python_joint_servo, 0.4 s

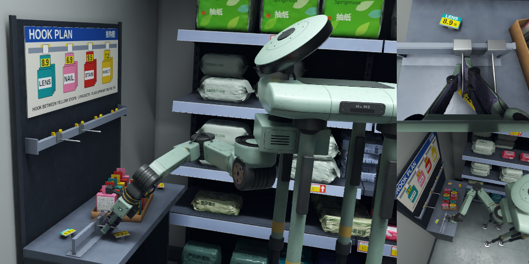R joints 69 89 -97 134 -130 80 83, 706 -42 38, 56 -13 -82, -22 -97 0, 3. Torso joints 594. Base. Camera 394 1345 720, 1 -97 -23, -100 -2 5
arm.servo_j([1.198, 1.558, -1.697, 2.338, -2.274, 1.389, 1.453])
arm.gripper.move(0.003)
torso.move(0.594)
base.move(0.000, 0.000, 0.000)

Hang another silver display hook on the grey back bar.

arm.servo_j([1.201, 1.580, -1.650, 2.344, -2.224, 1.404, 1.442])
arm.gripper.move(0.000)
